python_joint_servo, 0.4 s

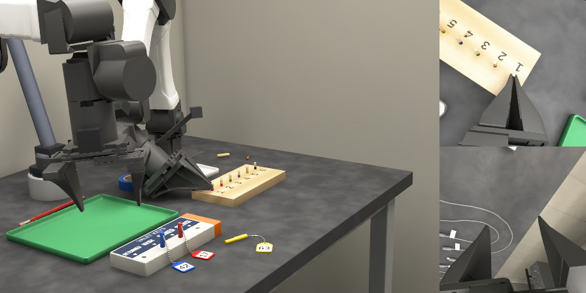R joints -3 27 62 85 91 51, 444 -287 158, 11 -3 -99, 80 60 7, 75. L joints 67 11 136 36 135 -87, 296 133 31, 64 30 -70, 43 -91 0, 4. Camera 1117 -959 495, -56 78 -27, 81 58 -3
right.servo_j([-0.044, 0.472, 1.082, 1.477, 1.593, 0.890])
right.gripper.move(0.075)
left.servo_j([1.170, 0.187, 2.366, 0.632, 2.360, -1.516])
left.gripper.move(0.004)

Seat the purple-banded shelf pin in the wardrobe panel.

left.servo_j([1.170, 0.189, 2.369, 0.624, 2.367, -1.517])
left.gripper.move(0.015)
